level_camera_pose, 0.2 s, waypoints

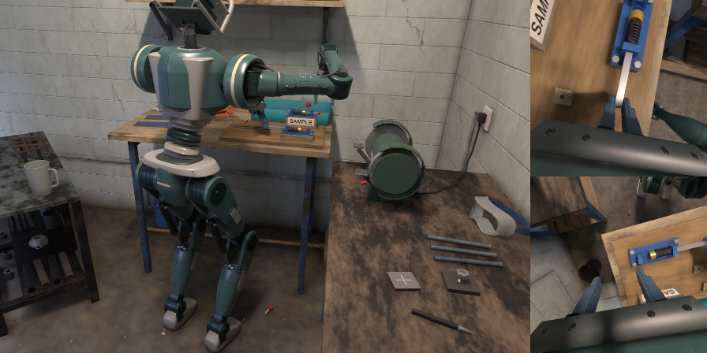R 264 402 1679, 0 100 1, -98 0 20, 60. L 17 533 1746, 41 91 -8, -18 0 -98, 11. Base. Camera 1424, 1 41 91, 100 -2 0
R566601670500600501402500520060 L504633686541591492482500402011 B500500500

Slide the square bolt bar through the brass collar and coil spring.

R566601670500600501402500521060 L511633685541591492482500402000
